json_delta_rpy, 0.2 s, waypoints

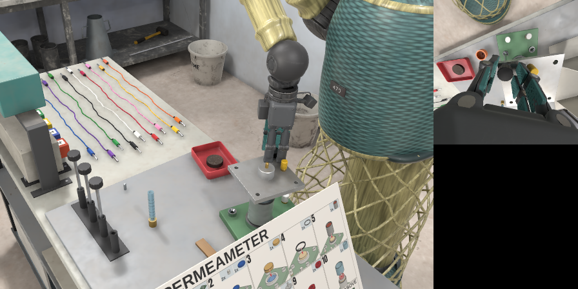R 493 113 211, 1 0 -100, 49 87 0, 36. Base. Camera 1047 772 840, -41 -69 -59, -87 49 4

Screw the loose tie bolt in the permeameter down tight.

{"arm": {"position": {"x": -0.4, "y": -0.2, "z": -0.1}, "rotation": {"roll": -0.2, "pitch": 0.4, "yaw": 51.8}}, "base": {"forward": 0.6, "left": 0.0, "turn_left": 0.0}}
